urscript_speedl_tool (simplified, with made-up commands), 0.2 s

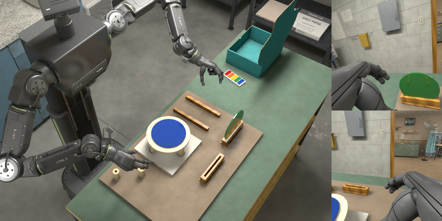R -119 1170 694, 56 72 41, 69 -14 -71, 70, tips 13 -2 105, 20 81 106, 5 80 105, -8 34 55, -18 32 50. L 181 1130 1052, 19 83 -52, -97 25 3, 61, tips 13 -2 105, 20 -76 105, 6 -76 105, -8 -34 55, -18 -33 50. Base. Camera 2205, -1 78 62, 100 2 0

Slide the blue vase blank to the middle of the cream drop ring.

right: speedl(in_tool([-0.037, 0.040, -0.056, 0.00, 0.00, 0.00]), a=5)
right: rq_move(32)
right: set_thumb([0.000, 0.000, 0.000])
right: set_index([0.000, 0.000, 0.000])
right: set_middle([0.000, 0.000, 0.000])
right: set_ring([0.000, 0.000, 0.000])
right: set_little([0.000, 0.000, 0.000])
left: speedl(in_tool([0.000, 0.000, 0.000, 0.00, 0.00, 0.00]), a=5)
left: rq_move(61)
left: set_thumb([0.000, 0.000, 0.000])
left: set_index([0.000, 0.000, 0.000])
left: set_middle([0.000, 0.000, 0.000])
left: set_ring([0.000, 0.000, 0.000])
left: set_little([0.000, 0.000, 0.000])
set_base([0.000, 0.000, 0.00])
